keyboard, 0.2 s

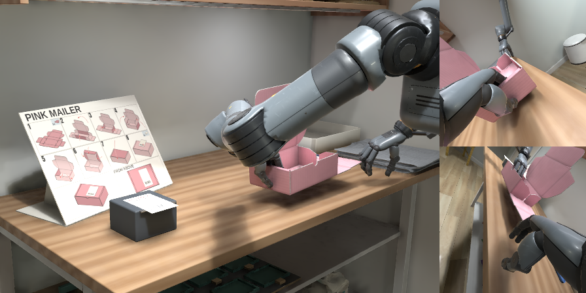R 502 448 1588, -11 99 8, -98 -10 -16, 48, tips 17 15 124, 26 79 125, 6 79 124, -15 79 121. L 142 425 1365, 21 96 16, -77 26 -58, 3, tips 18 -46 120, 25 -66 124, 6 -65 124, -14 -63 121. Base. Camera 1292, 0 23 97, 100 -1 0

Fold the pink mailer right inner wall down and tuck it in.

R> x1 L> r2 s1 l1 x3
